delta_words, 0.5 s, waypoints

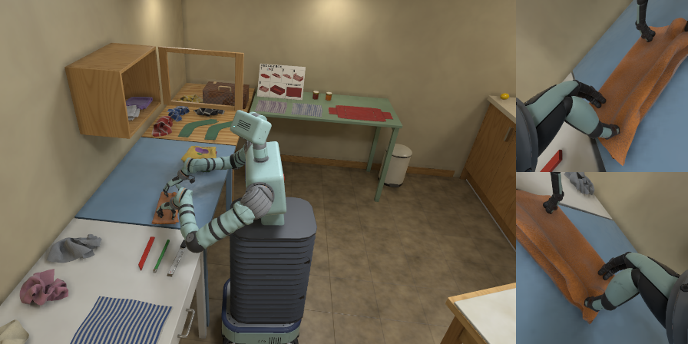R -411 1205 1629, -7 100 -7, -97 -8 -23, 46, tips 12 10 105, 18 69 105, 3 69 105. L -403 1206 1446, -7 99 8, 97 9 -22, 46, tips 13 -10 105, 18 -68 105, 4 -69 105. Base. Camera 1227, 3 54 84, 100 -5 0

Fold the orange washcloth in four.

R down 1 tipaway 0 open 1t501500500i500500500m500500500 L right 1 up 7 tipaway 0 close 21t500487499i500511500m500508500 B500500500
